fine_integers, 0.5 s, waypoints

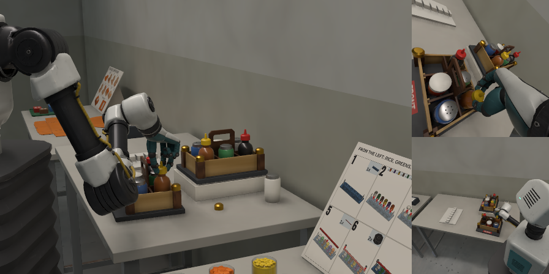R 407 -350 980, 2 -1 -100, 91 -41 2, 23, tips 15 25 124, 24 62 126, 6 64 125, -9 40 60, -20 37 58. Base. Camera -1130 -676 1431, 97 12 -23, 12 -99 -2
40712,-35043,98031,26223,17002,180,2299,1522,2527,12402,2400,6247,12551,568,6406,12531,-943,4024,5978,-1970,3702,5773,0,0,0

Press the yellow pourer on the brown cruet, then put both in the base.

40685,-35067,97587,26229,17006,172,2509,1518,2295,12409,2402,6493,12557,568,6606,12530,-956,4033,5915,-2001,3748,5760,-15,-7,0
